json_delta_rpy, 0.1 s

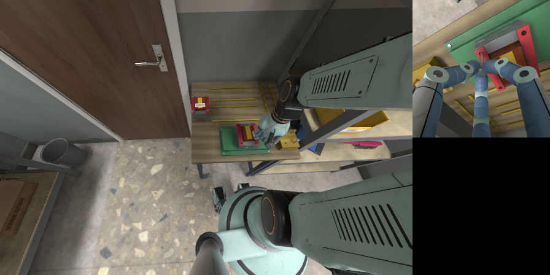R 238 -55 986, 0 0 -100, 89 46 0, 6, tips 0 -10 146, 10 6 146, -10 6 146. Base. Camera 33 202 1492, 42 -6 -91, -13 -99 0

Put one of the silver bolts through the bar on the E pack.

{"arm": {"position": {"x": -0.3, "y": 0.0, "z": -7.6}, "grip": 0.10}}
